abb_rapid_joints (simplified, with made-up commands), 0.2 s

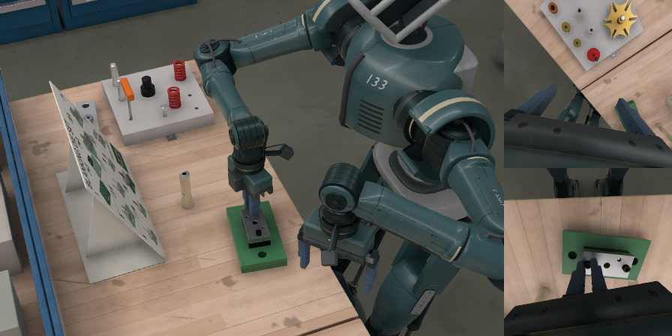R joints 73 20 -84 110 -105 94 77, 363 -15 69, -1 1 -100, -20 98 1, 12. L joints 98 82 -77 121 -77 107 -98, 338 360 244, -1 -2 -100, 66 -75 1, 110. Torso joints 428. Base. Camera 769 1204 1343, -24 -70 -67, -94 34 -3
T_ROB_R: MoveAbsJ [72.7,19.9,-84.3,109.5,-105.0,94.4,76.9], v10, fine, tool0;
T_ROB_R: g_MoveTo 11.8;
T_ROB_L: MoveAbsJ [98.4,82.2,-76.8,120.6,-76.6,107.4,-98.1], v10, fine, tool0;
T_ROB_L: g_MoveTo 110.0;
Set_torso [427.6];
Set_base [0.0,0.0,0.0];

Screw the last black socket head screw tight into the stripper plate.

T_ROB_R: MoveAbsJ [72.7,19.9,-84.3,109.5,-105.0,94.4,77.3], v10, fine, tool0;
T_ROB_R: g_MoveTo 24.8;
Set_base [0.2,0.0,0.0];
